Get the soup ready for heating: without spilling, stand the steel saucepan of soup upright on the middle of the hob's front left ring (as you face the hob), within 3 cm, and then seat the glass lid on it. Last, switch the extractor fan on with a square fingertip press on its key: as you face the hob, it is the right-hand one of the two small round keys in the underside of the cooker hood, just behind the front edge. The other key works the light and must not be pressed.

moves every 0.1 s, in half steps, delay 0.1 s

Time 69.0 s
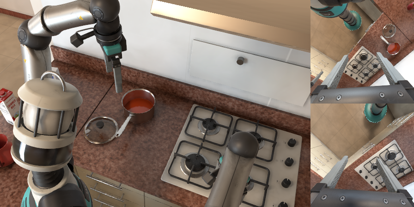C548 R547709351500600501462499592080e513662293 L468660414501600500462501593080e414634434

hold
L499510502
L497524500499498502500
L493550502496496502500
L491576506495494504500
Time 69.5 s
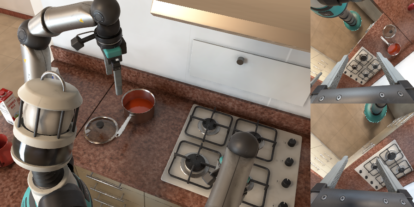C548 R547709351500600501462499592080e513662293 L468664414500600499461501592080e413635435

L488594506491488506500
L486600502486482509500
L486600499479474514500
L486598499473466519500
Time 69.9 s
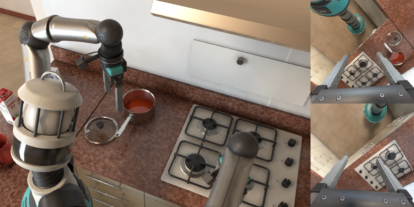C548 R547709351500600501462499592080e513662293 L465684415495599490452506587080e409643443

L487596498470462520500
L487596498470462520500
L488592499471462521500
L488590499471462521500
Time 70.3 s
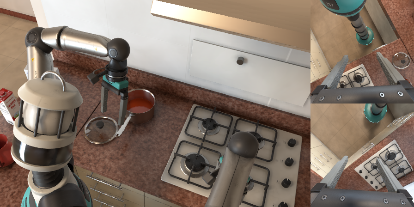C548 R547709351500600501462499592080e513662293 L462706414486593466428514568080e407655453

L491574498475470516500
L494550498484480511500
L497526500492488507500
L500510500
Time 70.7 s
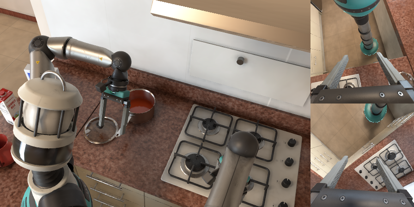C548 R547709351500600501462499592080e513662293 L461719414484584448414514550080e405667459

hold
hold
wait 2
L504502498498496499500
L511504496497490498500
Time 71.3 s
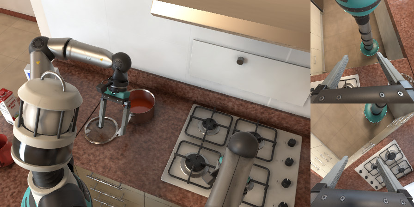C548 R547709351500600501462499592080e513662293 L461720414485584448414514548080e405668459

L516508495496484499500
L525512494493478500500
L533516493491472498500
L540516493490466497500
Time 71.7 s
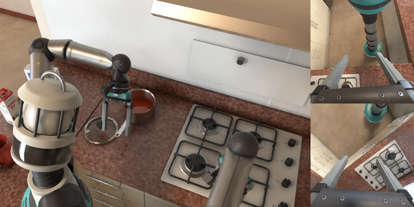C548 R547709351500600501462499592080e513662293 L465722413493581442408517535080e404670460

L546518495486458499500
L552520497483452500500
L558522499480448500500
L563522503477444500500e486528505
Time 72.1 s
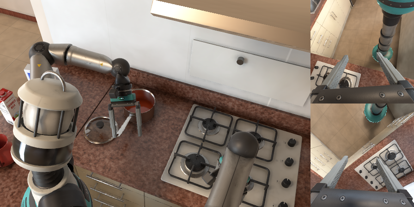C548 R547709351500600501462499592080e513662293 L476726412513574434402519502080e402675461

L567522511473438502500e485528504
L570522518469434504500
L568524526466432505500
L568526536464428505500
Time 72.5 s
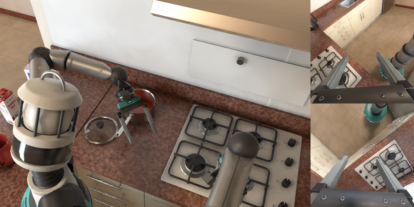C548 R547709351500600501462499592080e513662293 L491731414543560433412511454080e400681462

L565528544460426507500
L557532554457424507500
L550536563452424507500
L541538569451424505500
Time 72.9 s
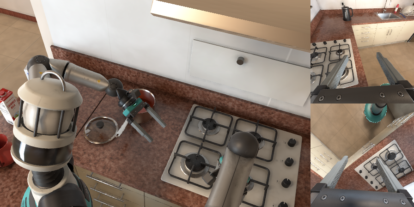C548 R547709351500600501462499592080e513662293 L504737424574544449450485415080e396691462

L528546576449424504500
L515552579448422503500
L502556580447424500500e483550490
L486558578448426499500e486542489
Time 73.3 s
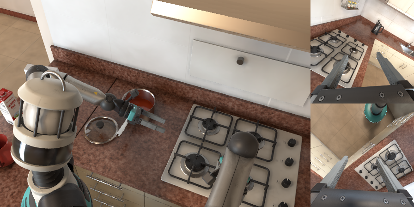C548 R547709351500600501462499592080e513662293 L509748441593533482502448415080e392701461

L472560574449426494500e484540488
L457562570452428494500e485538486
L447562563456430492500e485542484
L436562554459432491500e486540482
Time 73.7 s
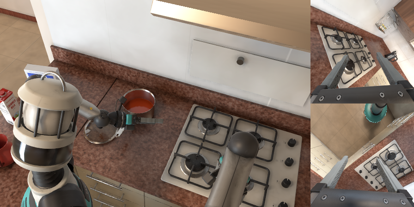C548 R547709351500600501462499592080e513662293 L503761457593530521536420452080e389711458

L429560547463436489500e486538482
L422558536467438487500e489538482
L419552527472442487500e487536480
L420544520476446485500e490534480
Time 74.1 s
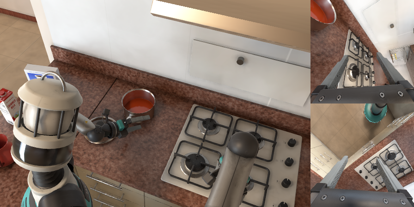C548 R547709351500600501462499592080e513662293 L487774466578533553541409495080e386719454

L420540512481450485500e492530481
L424532508486454489500e493528482
L428526503490458490500e495526484
L433522499493464490500e494522485
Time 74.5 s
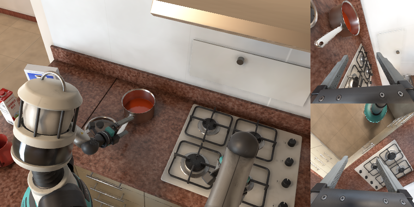C548 R547709351500600501462499592080e513662293 L470783468558535573529407522080e384725450

L441514498496470492500e495518486
L447512497496474495500e498514489
L457508497499478494500e497512490
L467506497501482496500e497512490
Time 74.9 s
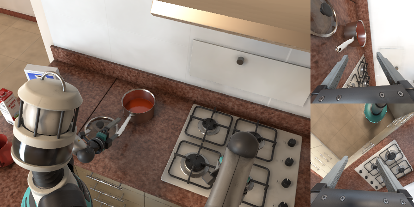C548 R547709351500600501462499592080e513662293 L458786467543535583518406530080e383728448

L475504496500488497500e498508493
L485502496501492498500e500506497
L491502498500496500500e500504497
hold
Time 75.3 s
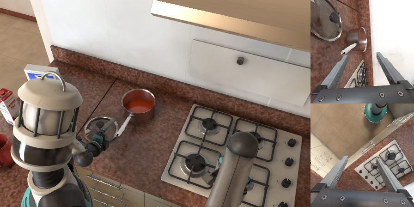C548 R547709351500600501462499592080e513662293 L453787467537534587513406531080e382730446

L500500500
hold
hold
L503510500504500498500
L504526501508500496500
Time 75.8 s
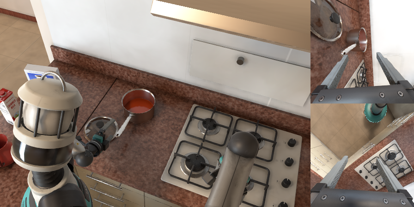C548 R547709351500600501462499592080e513662293 L453787467537534587513406531080e382730446

L506548505516502492500
L508568509523502490486
L514578518526502489500
L517574533522502491474
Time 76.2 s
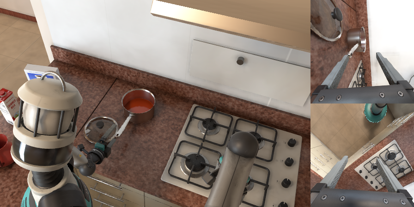C548 R547709351500600501462499592080e513662293 L455799468538519590507402518074e384741438

L523552555515500494500
L528528572507500498485
L529512575503500500500
L525508567
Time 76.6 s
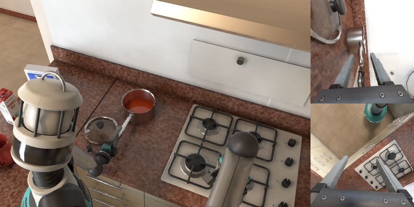C548 R547709351500600501462499592080e513662293 L461809481540508591503400508045e393751432

L520506553500500500500
L517504543
L515504534
L509504524
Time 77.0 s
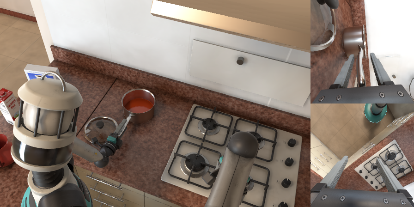C548 R547709351500600501462499592080e513662293 L465810492540508591503400507045e399752434

L505502514
hold
hold
L500500500500500500460
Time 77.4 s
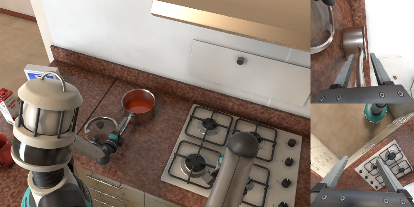C548 R547709351500600501462499592080e513662293 L466811494540508591503400507045e401752435

L500500500500500500460
L500500500500500500460
L500500500500500500467
hold
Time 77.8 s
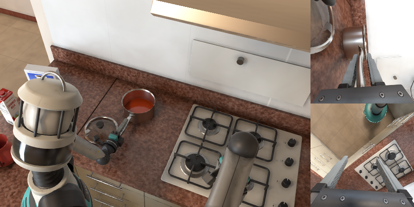C548 R547709351500600501462499592080e513662293 L466811494540508591503400508020e401752435

hold
hold
hold
hold
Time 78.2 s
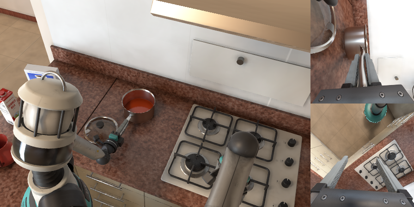C548 R547709351500600501462499592080e513662293 L466812494540510591504401510016e400752435

hold
hold
L500492500
L500490500
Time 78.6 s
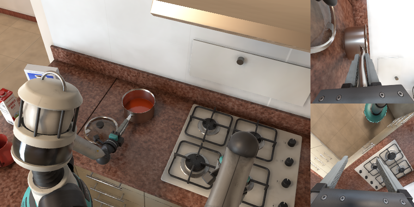C548 R547709351500600501462499592080e513662293 L466811494540511591504401510016e400752435

hold
hold
hold
L500486500
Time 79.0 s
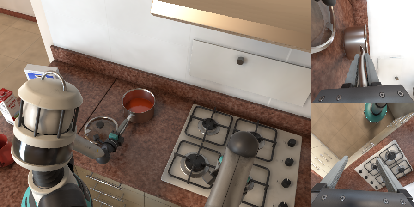C548 R547709351500600501462499592080e513662293 L466811494540511591504401510016e400751435

L500476500
L500458500e491484516
L501442498e487478520
L506422492512502494500e482472524
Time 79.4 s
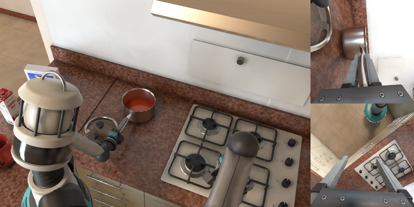C548 R547709351500600501462499592080e513662293 L466806494540513591505401512016e397748438

L513416482512506494500
L532424464512514494500
L548444443512522494500
L561468426509528494500
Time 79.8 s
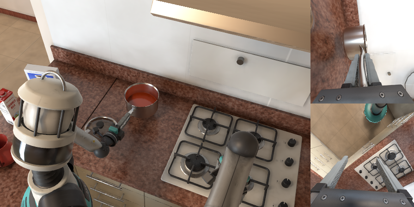C548 R547709351500600501462499592080e513662293 L471792488546512588505401511016e392740444

L564484418509530494500
L568492414508530496500
L568492414508530496500
L568492414508530493500e524526485
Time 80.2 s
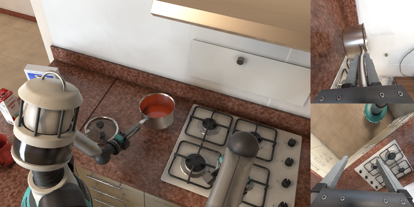C548 R547709351500600501462499592080e513662293 L485789470565512575507401509016e393742443

L565494414508530493500e525524487
L566492412508530493500e526526485
L565492411508530493500e528526483
L564492413506530492500e530524483
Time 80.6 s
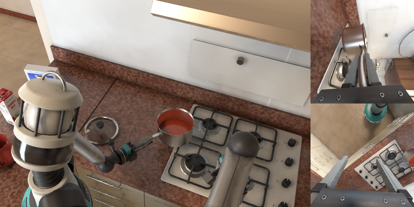C548 R547709351500600501462499592080e513662293 L499790451581511558509401507016e398746441

L560496418506528492500
L550508430505524494500
L538520446505518494500
L521528469505510494500
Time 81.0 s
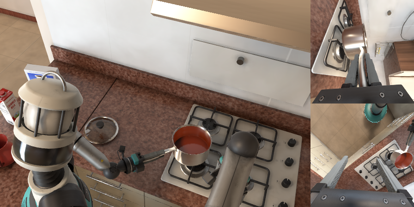C548 R547709351500600501462499592080e513662293 L512792434591512540510401505016e404750438

L509530484
L501522496505500494500
L500512497
L498508499
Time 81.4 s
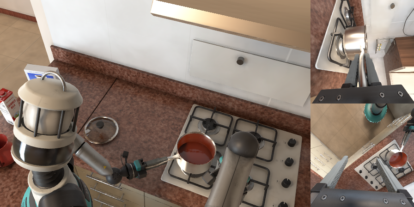C548 R547709351500600501462499592080e513662293 L514798431592510537509400504016e407754434

hold
hold
L500500500
L500498500501500498500
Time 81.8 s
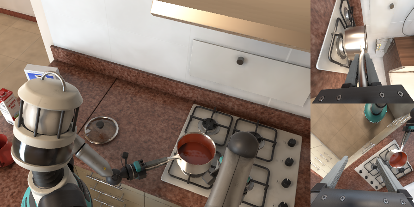C548 R547709351500600501462499592080e513662293 L514799431592509538508400503016e408754433

hold
hold
hold
L500500500500500500528
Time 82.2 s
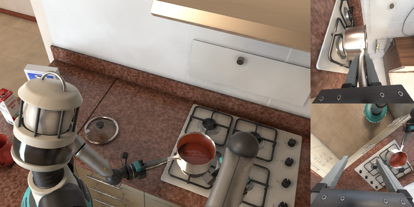C548 R547709351500600501462499592080e513662293 L514799431592509538508400503016e408754433

hold
hold
hold
hold
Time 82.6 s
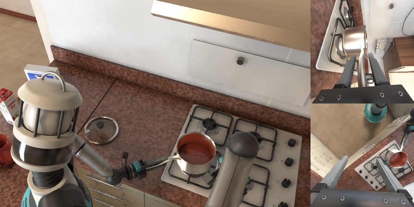C548 R547709351500600501462499592080e513662293 L514798431592508538508400503040e408754433

hold
hold
L494502505
L484502515
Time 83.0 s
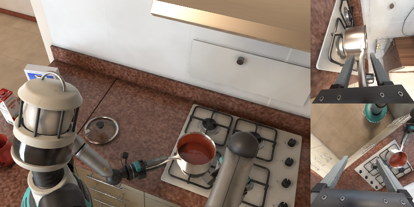C548 R547709351500600501462499592080e513662293 L514799431592508538508400503044e408754433

L464500531
L449500544500500503503
L433500555503500510500
L426502562507498520506
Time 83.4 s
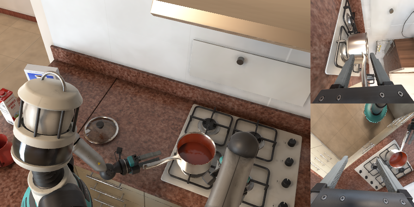C548 R547709351500600501462499592080e513662293 L505799439592510538510401503044e403750437

L422504564512496534500
L420504562515494544510
L418504561515494549500
L418504561515494549505
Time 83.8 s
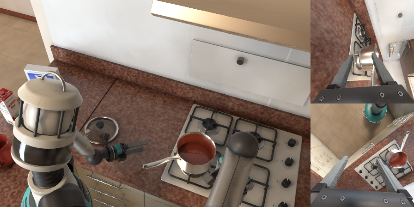C548 R547709351500600501462499592080e513662293 L487800452585531542536407495054e393736448

L416504562515494549500
L416502562515494549503
L414502560516494552500
L413500562516492552504
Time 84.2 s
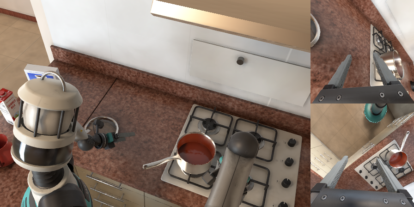C548 R547709351500600501462499592080e513662293 L469801466567554550568428487061e390718456

L414498563515492549500
L413498562515494549503
L412498564515494549500
L413496562515494549503
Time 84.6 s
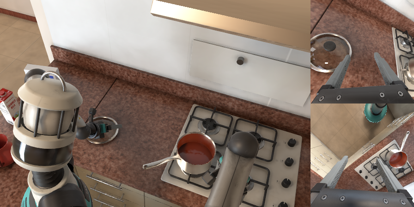C548 R547709351500600501462499592080e513662293 L450801479542569560590460484068e390705460

L418496556515494546500
L426494552513494542500
L444496538510496533500
L466496525507498520500
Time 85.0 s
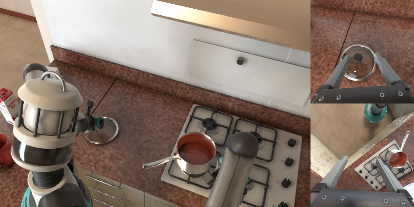C548 R547709351500600501462499592080e513662293 L433800491516571568599493485071e390699460

L484500511503498510500
L495500504
hold
hold
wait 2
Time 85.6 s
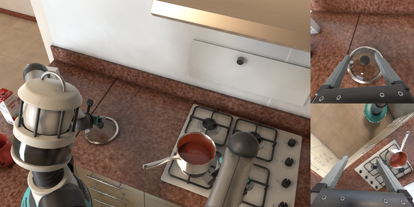C548 R547709351500600501462499592080e513662293 L430800493511571570599500485071e391699461

L500502500
L500504500
hold
hold
L502502501
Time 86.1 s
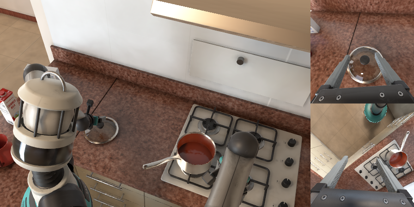C548 R547709351500600501462499592080e513662293 L430801493511571570599499485071e390699460

L503510502
L504522505500500500495
L506546512
L510564517500500500494
